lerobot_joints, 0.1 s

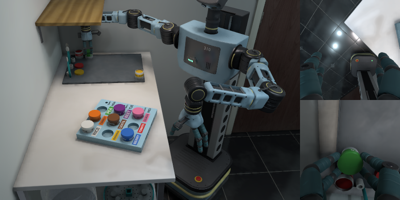R joints 72 98 -76 50 -85 88 76, 243 -758 880, 0 0 -100, 56 83 0, 39, tips 19 -27 130, 19 28 131, -19 28 131, -19 -26 131. L joints 88 44 -74 85 -93 104 -50, 532 237 949, 0 0 -100, 0 -100 0, 112, tips 19 66 131, 19 -66 131, -19 -66 131, -19 66 131. Torso joints 609. Base. Camera 1218 635 1676, -61 -53 -58, -67 74 2
{"right_j1.pos": 71.9, "right_j2.pos": 98.4, "right_j3.pos": -76.4, "right_j4.pos": 49.6, "right_j5.pos": -85.1, "right_j6.pos": 88.1, "right_j7.pos": 75.7, "right_grip.pos": 35, "right_thumb_x.pos": 19.1, "right_thumb_y.pos": -26.5, "right_thumb_z.pos": 130.2, "right_index_x.pos": 18.6, "right_index_y.pos": 28.4, "right_index_z.pos": 130.6, "right_middle_x.pos": -18.6, "right_middle_y.pos": 27.7, "right_middle_z.pos": 130.5, "right_ring_x.pos": -18.6, "right_ring_y.pos": -26.2, "right_ring_z.pos": 130.6, "left_j1.pos": 88.0, "left_j2.pos": 43.9, "left_j3.pos": -74.2, "left_j4.pos": 84.6, "left_j5.pos": -92.9, "left_j6.pos": 104.2, "left_j7.pos": -49.8, "left_grip.pos": 100, "left_thumb_x.pos": 18.6, "left_thumb_y.pos": 66.1, "left_thumb_z.pos": 131.0, "left_index_x.pos": 18.6, "left_index_y.pos": -66.1, "left_index_z.pos": 131.0, "left_middle_x.pos": -18.6, "left_middle_y.pos": -66.1, "left_middle_z.pos": 131.0, "left_ring_x.pos": -18.6, "left_ring_y.pos": 66.2, "left_ring_z.pos": 131.0, "t1.pos": 608.9, "forward.pos": 0.0, "left.pos": 0.0, "turn_left.pos": 0.0}

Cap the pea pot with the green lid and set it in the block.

{"right_j1.pos": 71.0, "right_j2.pos": 97.3, "right_j3.pos": -78.6, "right_j4.pos": 48.0, "right_j5.pos": -83.1, "right_j6.pos": 86.0, "right_j7.pos": 74.9, "right_grip.pos": 21, "right_thumb_x.pos": 18.8, "right_thumb_y.pos": -14.8, "right_thumb_z.pos": 127.3, "right_index_x.pos": 18.6, "right_index_y.pos": 9.1, "right_index_z.pos": 125.5, "right_middle_x.pos": -18.6, "right_middle_y.pos": 8.5, "right_middle_z.pos": 124.8, "right_ring_x.pos": -18.6, "right_ring_y.pos": -6.3, "right_ring_z.pos": 124.7, "left_j1.pos": 88.1, "left_j2.pos": 43.5, "left_j3.pos": -74.3, "left_j4.pos": 84.4, "left_j5.pos": -93.0, "left_j6.pos": 104.3, "left_j7.pos": -49.7, "left_grip.pos": 100, "left_thumb_x.pos": 18.6, "left_thumb_y.pos": 66.1, "left_thumb_z.pos": 131.0, "left_index_x.pos": 18.6, "left_index_y.pos": -66.1, "left_index_z.pos": 131.0, "left_middle_x.pos": -18.6, "left_middle_y.pos": -66.1, "left_middle_z.pos": 131.0, "left_ring_x.pos": -18.6, "left_ring_y.pos": 66.2, "left_ring_z.pos": 131.0, "t1.pos": 608.5, "forward.pos": 0.0, "left.pos": 0.1, "turn_left.pos": 0.0}
